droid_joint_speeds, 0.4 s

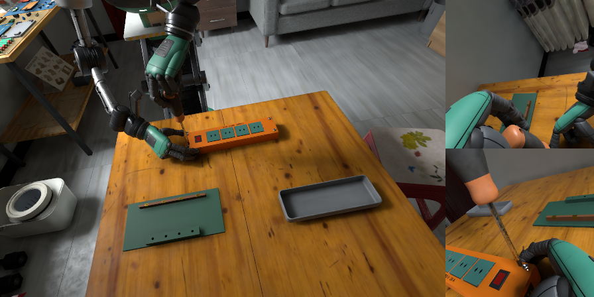R joints 15 13 -27 88 68 -42 5, 468 48 704, -20 81 -55, 97 24 0, 68, tips 16 6 124, 24 91 125, 7 89 125, -10 43 56, -22 42 51. L joints 124 42 -124 116 77 -33 33, 489 44 901, 4 1 -100, -66 75 -2, 24, tips 14 -27 124, 23 -66 125, 6 -67 126, -10 -43 56, -21 -38 54. Torso joints 214. Base. Camera 961 143 1237, -64 0 -77, 13 99 -10

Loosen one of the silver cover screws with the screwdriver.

[0.00, 0.00, 0.00, 0.00, 0.00, 0.00, 0.00, 0.44, 0.000, 0.000, 0.000, 0.000, 0.000, 0.000, 0.000, 0.000, 0.000, 0.000, 0.000, 0.000, 0.000, 0.000, 0.000, -0.56, 0.09, 0.58, -0.50, 1.47, -0.41, -2.61, 0.90, 0.000, 0.000, 0.000, 0.000, 0.000, 0.000, 0.000, 0.000, 0.000, 0.000, 0.000, 0.000, 0.000, 0.000, 0.000, 0.000, 0.000, 0.000, 0.000]
